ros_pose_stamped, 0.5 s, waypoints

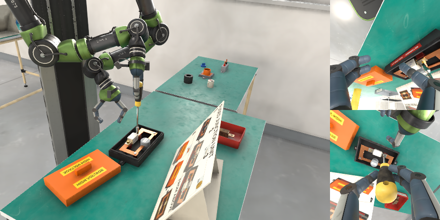R 298 190 226, -1 2 -100, -88 47 2, 22, tips 0 -21 144, 12 16 146, -12 20 146. L 225 95 79, 37 -17 -91, 42 91 0, 59, tips 0 39 137, 12 -38 138, -12 -37 138. Base. Camera 1154 -188 685, -75 44 -49, 48 87 6
right_pose: {position: {x: 0.2977, y: 0.1897, z: 0.2264}, orientation: {x: -0.517, y: 0.856, z: 0.010, w: 0.001}}
right_gripper: {position: 0.0216}
right_thumb: {thumb_x: 0.0000, thumb_y: -0.0208, thumb_z: 0.1444}
right_index: {index_x: 0.0115, index_y: 0.0158, index_z: 0.1457}
right_middle: {middle_x: -0.0115, middle_y: 0.0200, middle_z: 0.1456}
left_pose: {position: {x: 0.2251, y: 0.0953, z: 0.0795}, orientation: {x: 0.208, y: 0.956, z: -0.045, w: 0.203}}
left_gripper: {position: 0.0593}
left_thumb: {thumb_x: 0.0000, thumb_y: 0.0390, thumb_z: 0.1370}
left_index: {index_x: 0.0115, index_y: -0.0376, index_z: 0.1381}
left_middle: {middle_x: -0.0115, middle_y: -0.0372, middle_z: 0.1380}
base: {forward: 0.0000, left: 0.0000, turn_left: 0.000}

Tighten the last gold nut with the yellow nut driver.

right_pose: {position: {x: 0.2979, y: 0.1890, z: 0.2318}, orientation: {x: -0.602, y: 0.799, z: 0.013, w: -0.002}}
right_gripper: {position: 0.0066}
right_thumb: {thumb_x: 0.0000, thumb_y: 0.0046, thumb_z: 0.1334}
right_index: {index_x: 0.0115, index_y: -0.0059, index_z: 0.1361}
right_middle: {middle_x: -0.0115, middle_y: -0.0046, middle_z: 0.1349}
left_pose: {position: {x: 0.2254, y: 0.0949, z: 0.0796}, orientation: {x: 0.208, y: 0.956, z: -0.046, w: 0.203}}
left_gripper: {position: 0.0592}
left_thumb: {thumb_x: 0.0000, thumb_y: 0.0390, thumb_z: 0.1371}
left_index: {index_x: 0.0115, index_y: -0.0377, index_z: 0.1377}
left_middle: {middle_x: -0.0115, middle_y: -0.0378, middle_z: 0.1379}
base: {forward: -0.0001, left: 0.0002, turn_left: 0.000}
